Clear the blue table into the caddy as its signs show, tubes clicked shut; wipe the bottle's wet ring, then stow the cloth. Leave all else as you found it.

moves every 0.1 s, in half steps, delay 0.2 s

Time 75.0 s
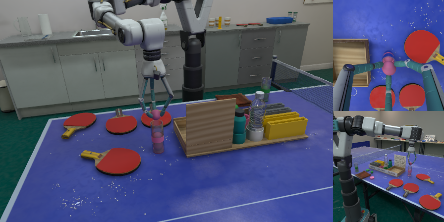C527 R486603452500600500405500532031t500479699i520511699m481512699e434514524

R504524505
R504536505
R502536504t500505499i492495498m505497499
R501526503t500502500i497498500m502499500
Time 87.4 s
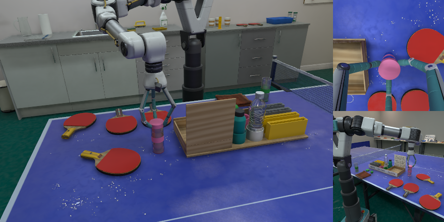C527 R486614452500600499405500532048t500472697i527516698m473516698e437518523

hold
hold
hold
R502484504
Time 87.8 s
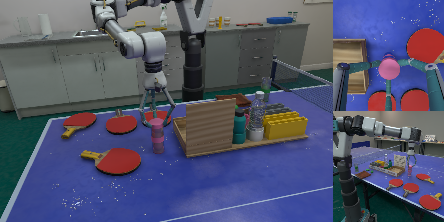C527 R486613452500600500405500532048t500472697i527517698m473516698e436517523

R502468504
R508450507
R519436511i452470477m549472477
R541428521
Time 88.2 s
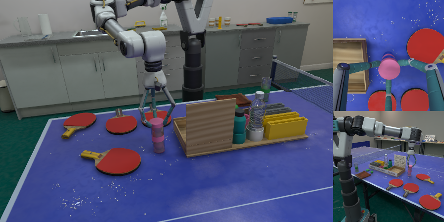C527 R487611452500600500405500532048t500472697i527517698m473516698e436516524

R568422530
R594428542
R611436547
R622454553
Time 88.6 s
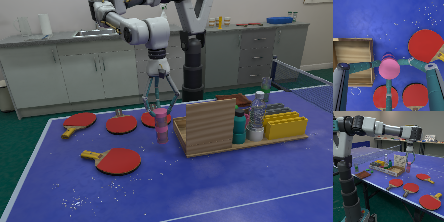C527 R492601455500600499405501532048t500472697i528516699m474517698e435514523

R628468554
R630480558i450472477m548471477
R630486558
R630492558e570520462
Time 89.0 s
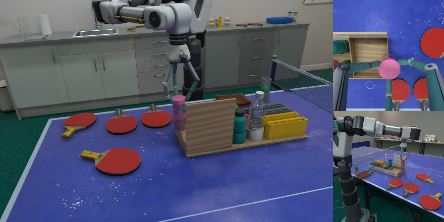C527 R513593463500600499405500532048t500472697i528516699m474517698e444516517

R630496558e577520461
R630496558
R632498559
R631498561
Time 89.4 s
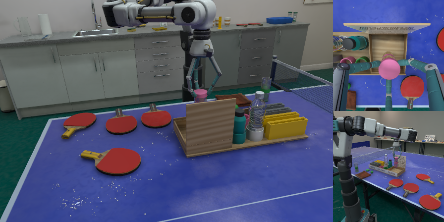C527 R535592472500600500405500532048t500472697i527517699m473517698e457520511

R631500561
R628502561
R627502560
R616504555
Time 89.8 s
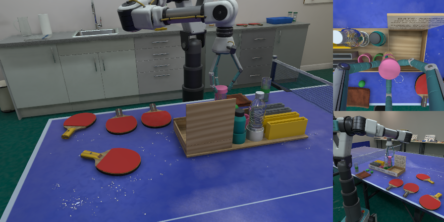C527 R556592482500600500405500532048t500472697i527517699m473517698e473524505

R601508548
R575512538
R551512527
R528508516
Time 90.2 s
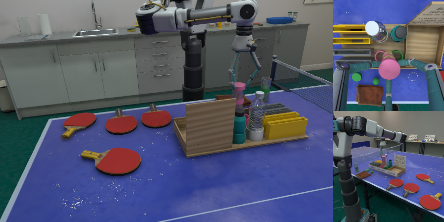C527 R573593489500600500405500532048t500472697i527517699m473517698e486526503

hold
hold
hold
hold
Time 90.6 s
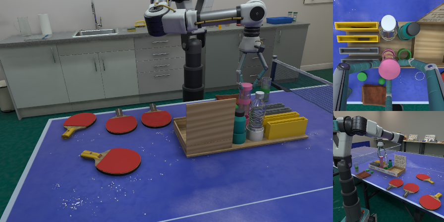C527 R580595492500600500405500532048t500472697i527517699m473517698e492528503

hold
hold
R498510503
R498522503
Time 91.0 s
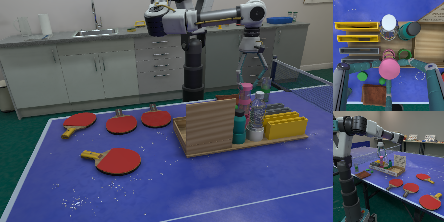C527 R580595492500600500405501532048t500472697i527517699m473517698e492528503

R496534502
R499538502
R501546503500500500500t500536487i451470476m549471476
R501554503
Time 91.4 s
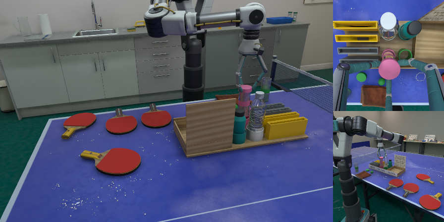C527 R580599492500600500405500532048t500472697i527517699m473517698e491530504

R501554503
R501544503
R502526504
hold
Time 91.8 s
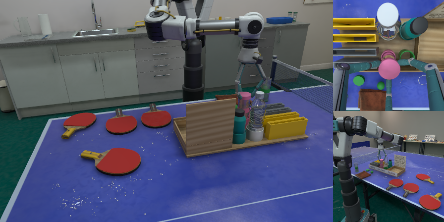C527 R580608492500600500405500532048t500472697i528516699m474517698e492533505

R501502503
hold
hold
hold
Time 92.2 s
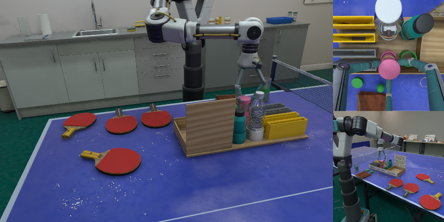C527 R580610492500600500405500532048t500472697i528516699m474517698e492534505

Rt500528492i461478485m538477485
Rt500510498i486492497m513492497
Rt500499500i501500500m499500500
Rt500499500i501500500m499501500
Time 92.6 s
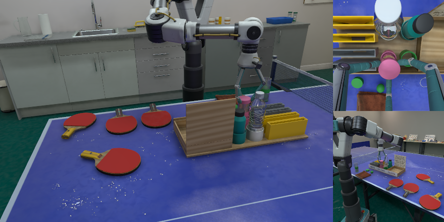C527 R580610493500600500405500532048t500472697i528516699m473517698e492534505

Rt500499500i501501500m499501500
Rt500499500i501501500m499501500
Rt500495500i504502500m496502500
Rt500492501i505502500m495502500
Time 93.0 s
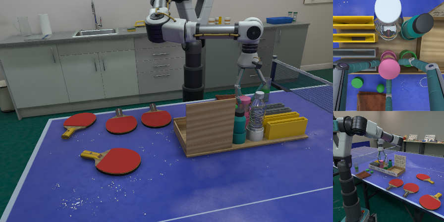C527 R580610493500600500405500532054t500469698i530518699m471518699e492534505

Ri503502501m496501501
hold
Rt500499501
hold
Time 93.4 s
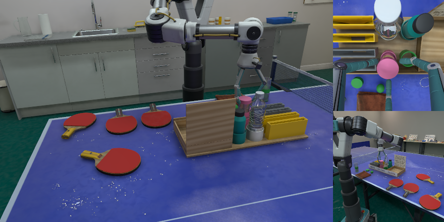C527 R580611493500600500405500532065t500461699i534520699m466520699e491534505

hold
R501482503
R501468503
R501460503500496500500
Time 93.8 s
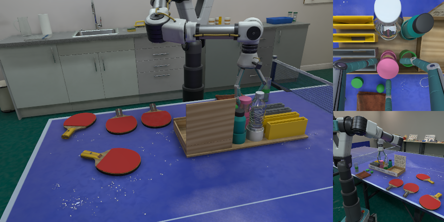C527 R580611493500600500405500532066t500461699i534520700m466520700e491534505

R501462510500492500500t500503500i497498500m502498500
R499468530500482500500t500505500i495497500m504497500
R498474556500474500500t500505500m504497500
R497490590500464500500t500505500i496497500m505498500
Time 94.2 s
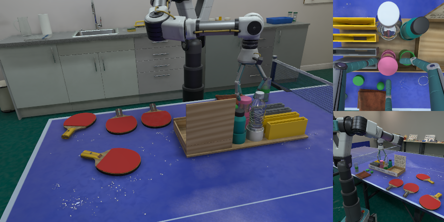C527 R580606493501600500405501530065t500461699i533520700m466519700e491532505

R498508616500460500500t500505499i493496498m507497499
R502536630499458502500t500518496i477487493m522488494
R507560630501458503500t500505499i494496498m506496498
R510580621502460501500t500496502i506503502m495503502
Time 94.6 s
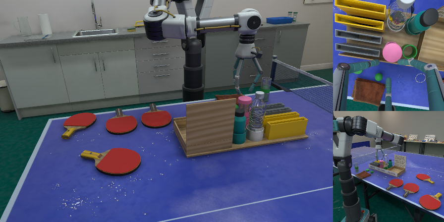C527 R579604507501600500401501510047t500469699i525515699m474515699e490533505

R512592608502460501500t500490503m487507504
R508596587500464500500
R508592567500468500500m498501500
R505576540500474500500
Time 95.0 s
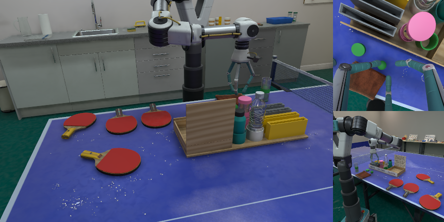C527 R580615524500600500400500490046t500470700i525514699m475515699e494539507

R503556523500482500500
R502532508500490500500
hold
hold
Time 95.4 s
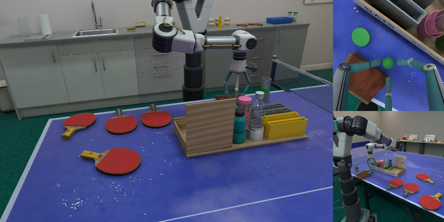C527 R581630533500600500404500473049t500469700i527515700m473516700e497546510

hold
hold
hold
R499498502
